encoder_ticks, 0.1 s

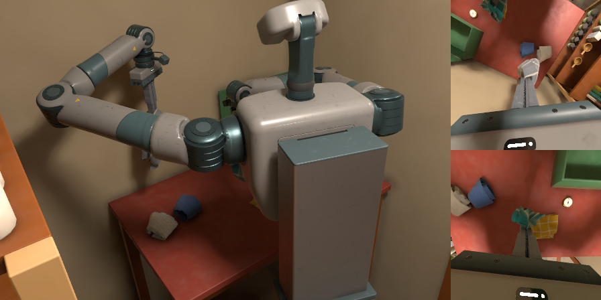R joints 81 9 -85 116 -97 97 95, 440 55 218, 1 0 -100, 19 -98 1, 4. L joints 104 58 -81 111 -77 106 -70, 532 346 422, 3 1 -100, -82 57 -2, 2. Torso joints 794. Base. Camera -766 358 980, 85 -17 -50, -24 -97 -7
2967,2155,1077,3366,941,3152,3128,4,3235,2713,1129,3315,1173,3257,1256,2,794,0,0,2048

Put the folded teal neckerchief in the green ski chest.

3004,2195,1102,3333,971,3166,3044,1,3235,2713,1129,3315,1174,3257,1256,6,793,0,0,2048
